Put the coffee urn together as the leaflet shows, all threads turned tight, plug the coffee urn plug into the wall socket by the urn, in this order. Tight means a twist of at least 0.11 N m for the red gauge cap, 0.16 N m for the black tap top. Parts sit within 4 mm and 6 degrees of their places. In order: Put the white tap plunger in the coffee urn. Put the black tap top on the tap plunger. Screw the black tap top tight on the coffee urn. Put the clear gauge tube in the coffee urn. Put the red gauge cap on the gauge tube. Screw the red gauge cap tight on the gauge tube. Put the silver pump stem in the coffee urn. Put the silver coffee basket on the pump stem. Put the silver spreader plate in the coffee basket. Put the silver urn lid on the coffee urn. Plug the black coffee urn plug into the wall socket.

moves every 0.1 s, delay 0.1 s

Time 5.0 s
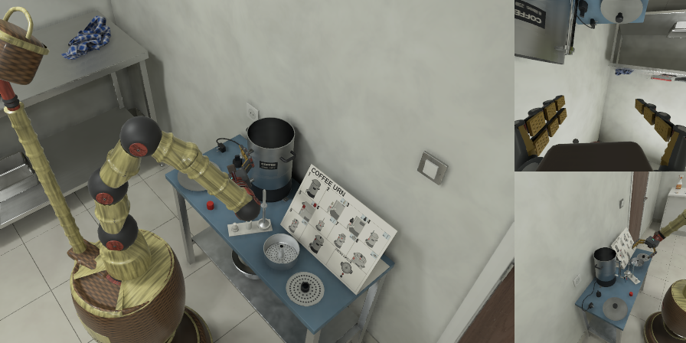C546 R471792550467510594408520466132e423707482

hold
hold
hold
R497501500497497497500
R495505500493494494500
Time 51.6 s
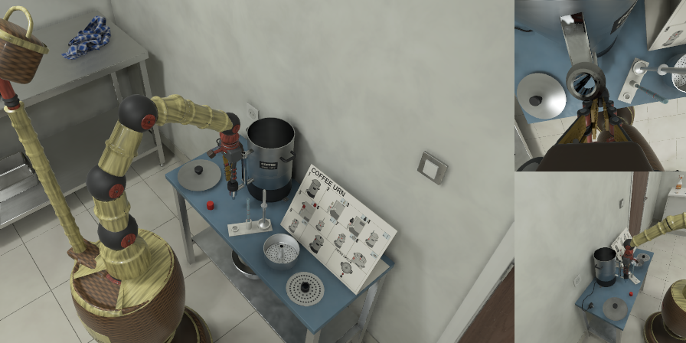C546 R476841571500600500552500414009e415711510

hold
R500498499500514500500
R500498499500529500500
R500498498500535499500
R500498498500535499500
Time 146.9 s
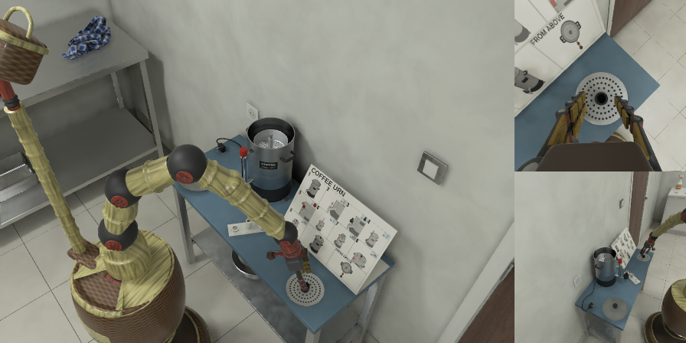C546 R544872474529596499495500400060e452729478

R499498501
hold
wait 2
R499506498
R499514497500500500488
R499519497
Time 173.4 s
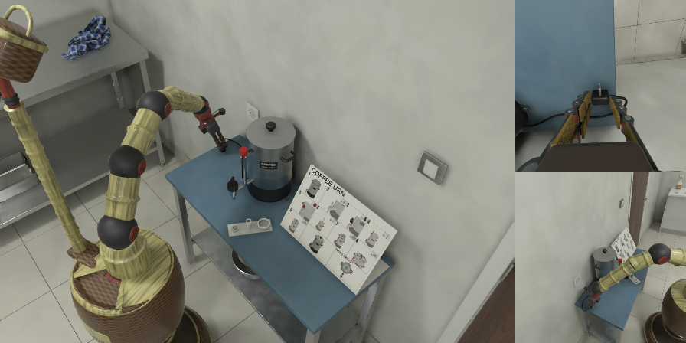C546 R457876659526595517443501582039e413748565

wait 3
R499492496501511500500
R498488493501524500500
R495489489500537500500
R493495486499546500500
R493499484500551500500
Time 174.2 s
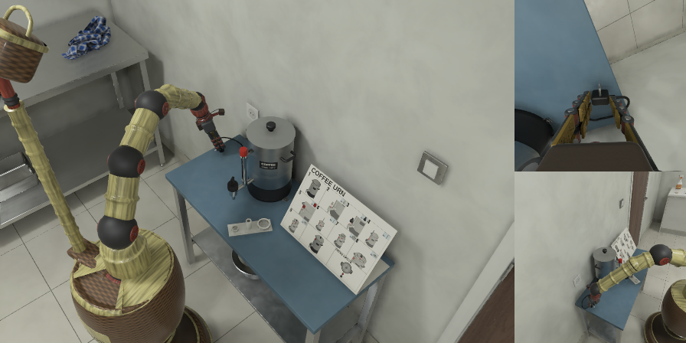C546 R455873656530595507479500598039e411748566

R493499483500552500500
R492499480500552500500
R491498480499553500500
R491498481499553500500
R491499481500553500500
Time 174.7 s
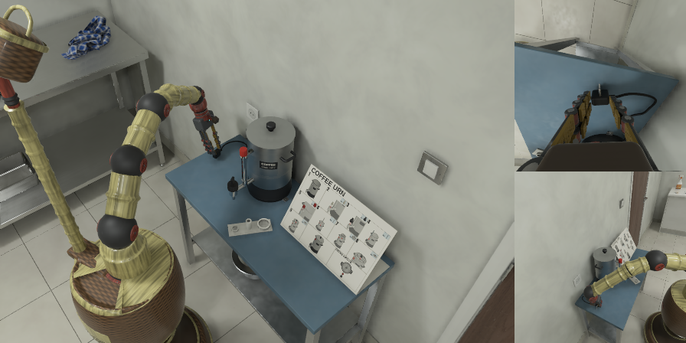C546 R451873647523595480566500575039e410755571

R491500481500553500500
R491499481500553500500
R491499482500553501500
R492499482500554501500
R492499482500554501500
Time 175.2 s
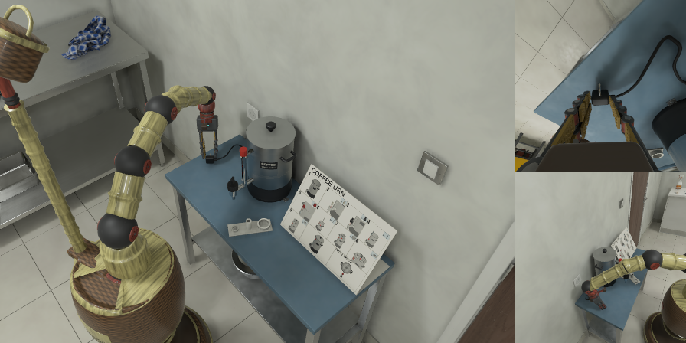C546 R446874639497595469599499489039e416758572

R492498483500553501500
R492498484501553501500
R493498484501553500500
R493498486500553500500
R494498488500553501500
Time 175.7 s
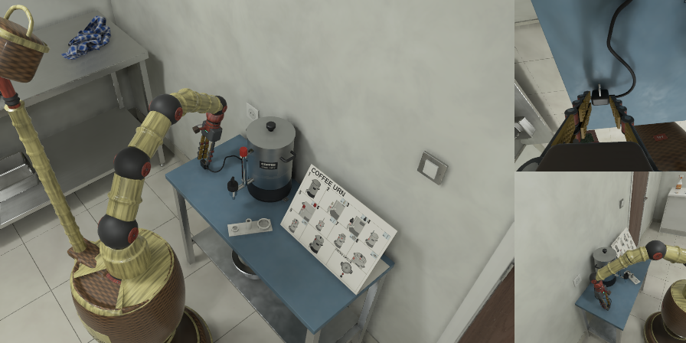C546 R442874631474595485548500412039e423750562

R495499489501553501500
R496498491501553500500
R497498493500552500500
R499498496500551500500
R499498498500545500500
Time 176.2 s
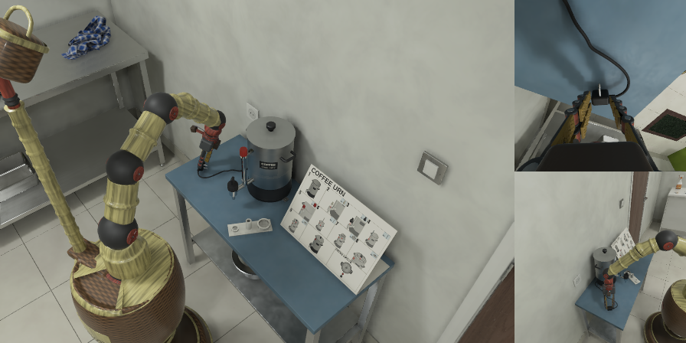C546 R439874627472595513457500410039e422738549

R499498499500535500500
R499498499500515500500
R499499498500495500500
R498499499500477501500
R496499499500465501500
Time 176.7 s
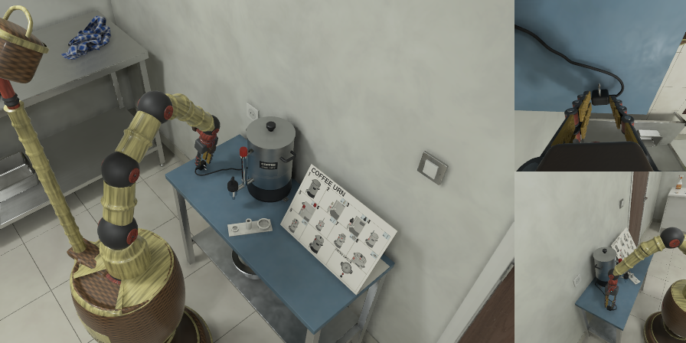C546 R439874627478595521432501427039e419734545

R495498500500456501500
R494498500500451500500
R494498500499448500500
R494499499499448500500
R495500500500448500500
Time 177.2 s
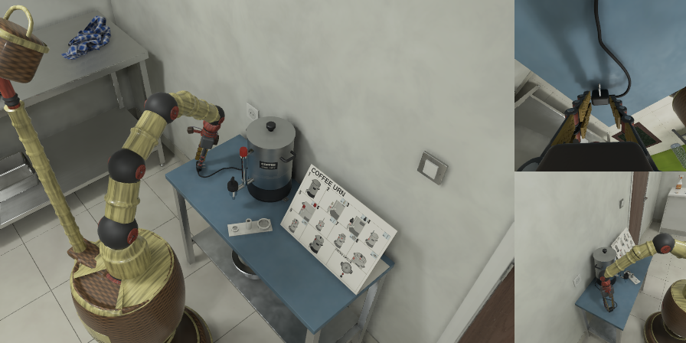C546 R436874628470595497510500400039e421741554

R495502500500449500500
R496502500500453500500
R496503500500459500500
R497502500500466500500
R499500499500472500500
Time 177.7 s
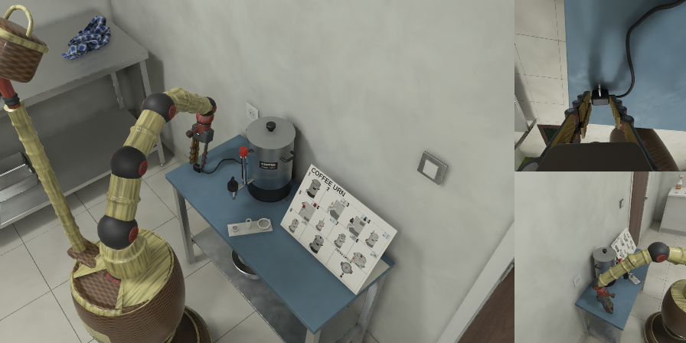C546 R434876628482595475581500441039e417749563

R499500498500480500500
R500501498500487500500
R500501499500493500500
Re500501507
hold
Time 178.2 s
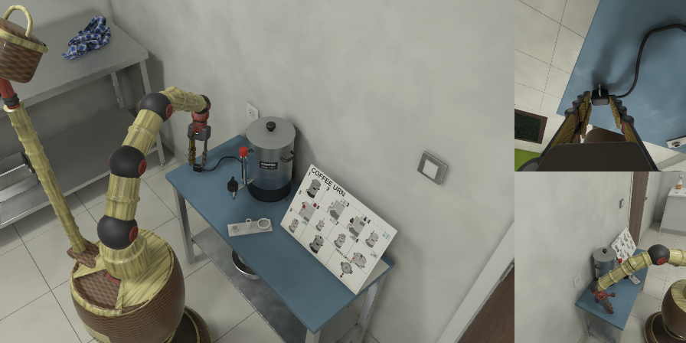C546 R434876628489595471594500466039e414750566

hold
R500501498500501499540
R500501498500501499540
R500501498500501499540
R500501498500501500540
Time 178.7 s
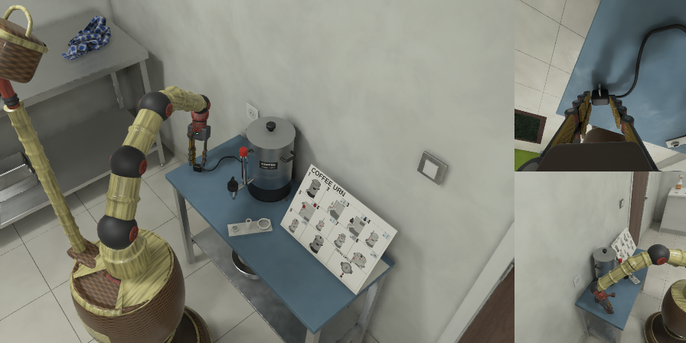C546 R434876628489595471594500466039e414750566

R500499498501501500539
hold
hold
hold
R500499499
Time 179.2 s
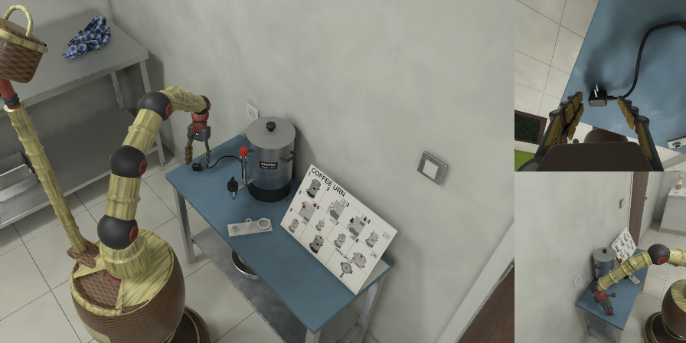C546 R434876628489595471594500465077e414749566

hold
hold
hold
R500492498503500498500
R500486498508500496500
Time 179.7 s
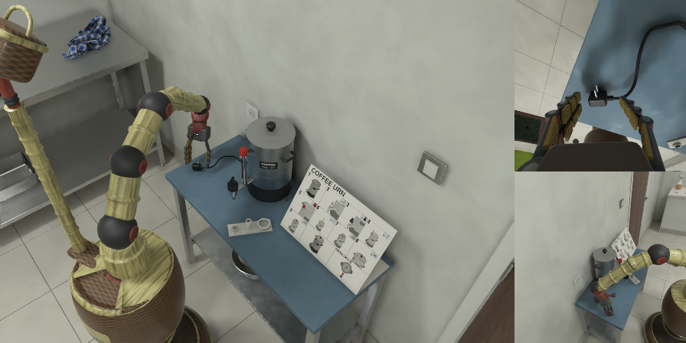C546 R434877628490595471594500465080e414749566

R499483497516499494500
R498486495523499493500
R497490493528499492500
R497492493529499491500
R497494493530498491500
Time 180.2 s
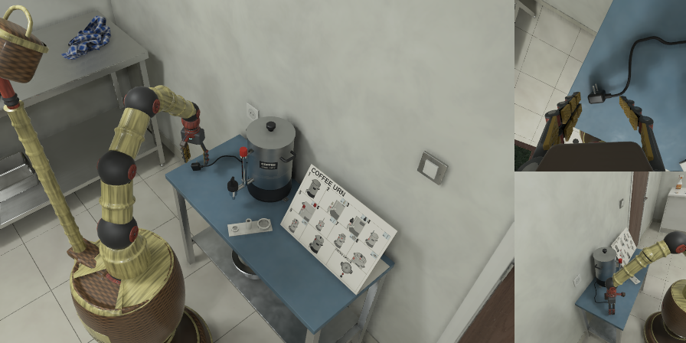C546 R433871626502600507594500466080e408733549

R497495494530498491500e489482466
R497495493528499491500e491490472
R496494493527499491500e493496481
R496495492527499491500e495502489
R497493493529499491500
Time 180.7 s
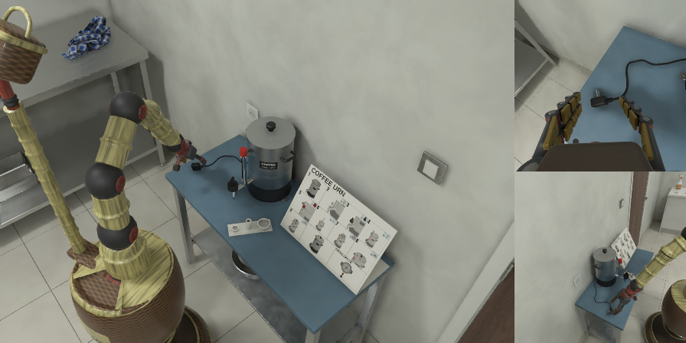C546 R431869623518582554595501468080e402724531

R496494493529499491500
R496494492528499491500
R497494493523499492500
R498496494517499494500
R499497497510499497500
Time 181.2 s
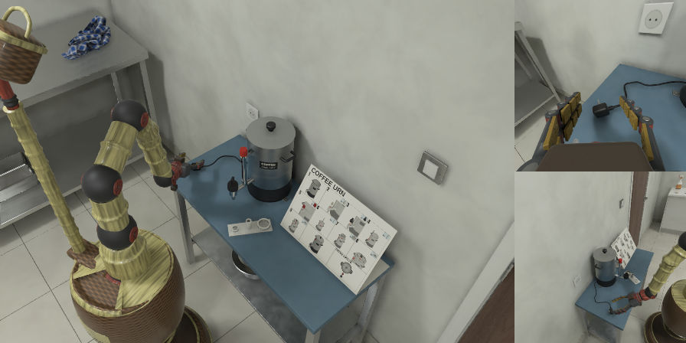C546 R429866620527546585595500470080e402732532

hold
hold
hold
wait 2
R501507496500498500500
R501515494500496500500
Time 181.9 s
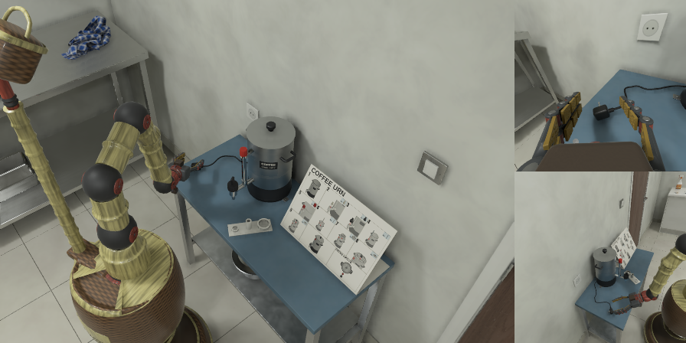C546 R429866620527541587596500471080e403736534

R501522492500495500500
R501523493500494500486
R502519498
R502513503500497500500
R502507509
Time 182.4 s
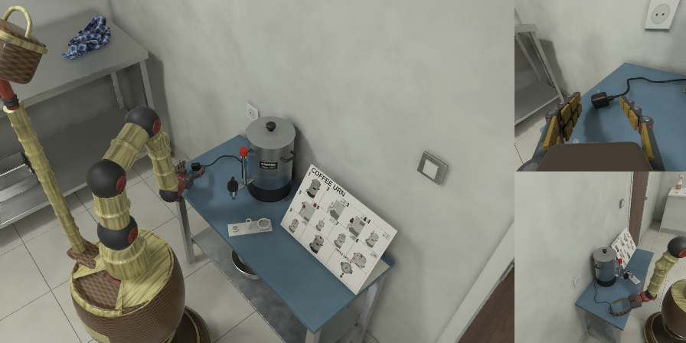C546 R430876618520541589598500478080e409745539

R502505510
R502502507
R501499502
hold
R500498498500500500460
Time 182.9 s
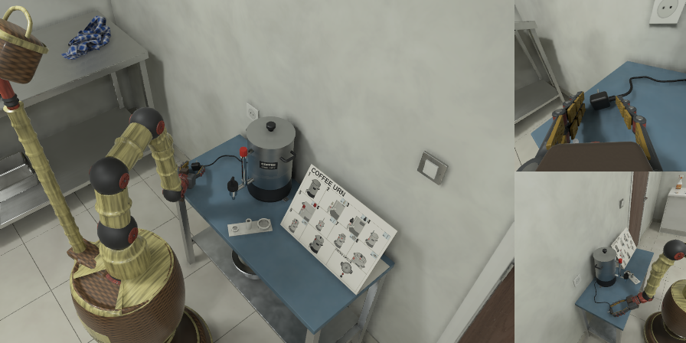C546 R431879622519541589598500480066e411748542

R500498499500500500460
R500498499501500500460
hold
hold
R500498499500500500460
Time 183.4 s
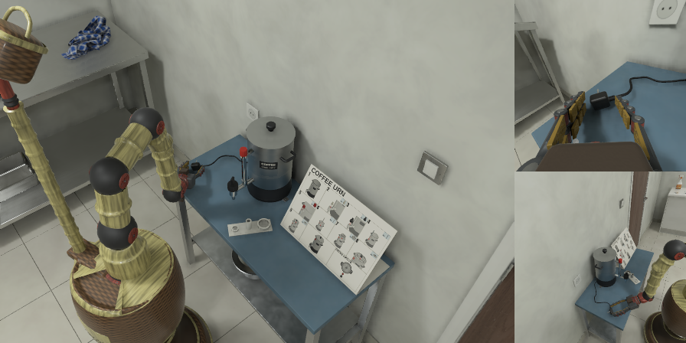C546 R430879622519540590598500480059e411748542

R500499499500500500460
R500498499500500500460
R501499499500500500490
R501499499500500500490
R500499499500500500490
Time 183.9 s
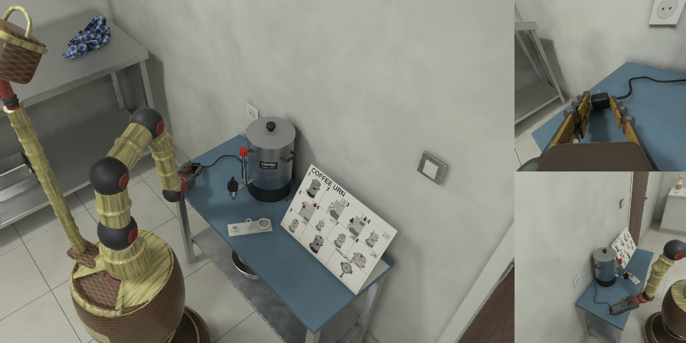C546 R430879622519540590598500480041e411748542

hold
hold
hold
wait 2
R499494492500500500539
R498489486500501500500
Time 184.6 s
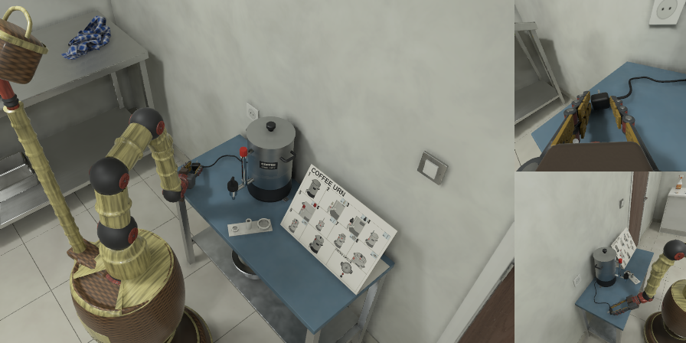C546 R430879622519540590598500480041e410748543

R498478490500503500500
R498471499500505500500
R499469505500507500500
R499474505500506501500
R499483504
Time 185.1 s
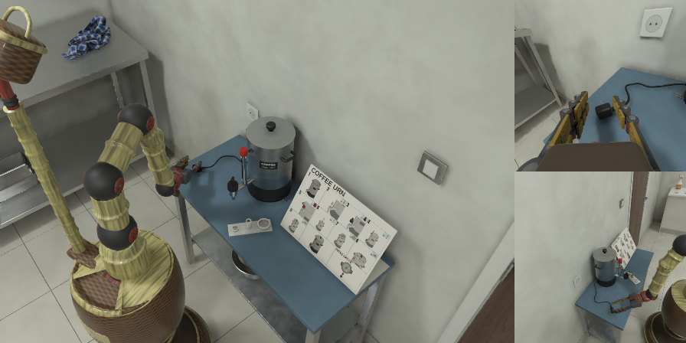C546 R429868619526541588596500472054e405739536

R500493500500501500500
hold
hold
R502506495500497500500
R504515491500493500500
